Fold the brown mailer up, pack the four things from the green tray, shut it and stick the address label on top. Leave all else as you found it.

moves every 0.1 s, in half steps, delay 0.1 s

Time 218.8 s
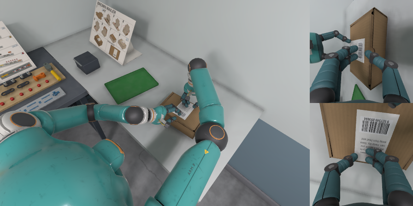C552 R550664376510599495412511547017t500483646i512518647m488517647e544611305 L526661357576555536462581455015t500517646i512484647m488484647e425667364

R506510499i500506503 L491498509511528507500
R504506499 L482494518522556515500
R499494496i500505502e509490493 L477490523524566517500
R493484489i500504501e513484490 L477490521524568519500
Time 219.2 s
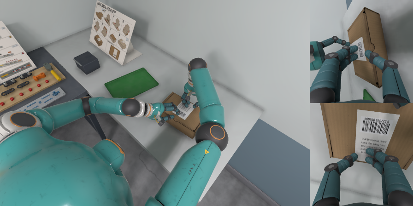C552 R550663376510599494412512547019t500483646i512520649m488517647e545610305 L523661360579559517444581482015t500517646i512484647m488484647e415659375

R486486484i500500499 L479488520524568517500
R482500482i500495498 L479488522522564517500
R488518486i500495498 L473490539516554518500
R495522495i500496499 L468486559510544519500
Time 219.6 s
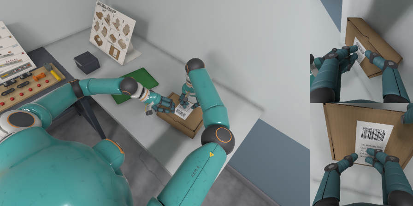C552 R547663372511599495412512547018t500483646i512518648m488517647e548610302 L518658365572569491435572524015t500517646i512484647m488484647e407642386

R500518500 L464482574501534520500
R500510500i500499500 L461480584498526520500
R500498498 L461480590496524520500
R499486494 L463482586496522520500
